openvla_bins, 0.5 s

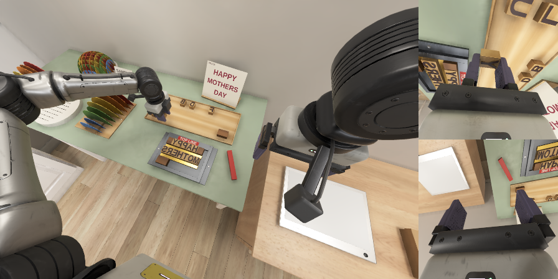R 146 34 264, 0 47 88, -93 -31 17, 94. L -202 -109 618, 0 46 89, 31 -84 44, 31. Camera 568, 0 -47 -88

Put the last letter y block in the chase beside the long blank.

128 128 128 128 128 128 255 151 203 86 128 129 131 68
